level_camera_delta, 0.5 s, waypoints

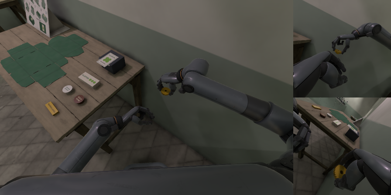R 102 520 397, 0 100 0, -78 0 62, 41, tips 17 17 123, 26 74 125, 6 74 124, -14 43 56. L 18 542 238, 89 41 -19, -28 15 -95, 11, tips 17 -33 123, 25 -60 124, 6 -60 125, -13 -40 67. Base. Head -3 56. Camera 1362, 0 83 56, 100 0 0

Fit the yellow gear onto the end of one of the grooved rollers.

R500452500500500500485t501515498i499492499m500492498r500500500 L500452500500500500499t500500500i500500500m500500500r500500500 E500500
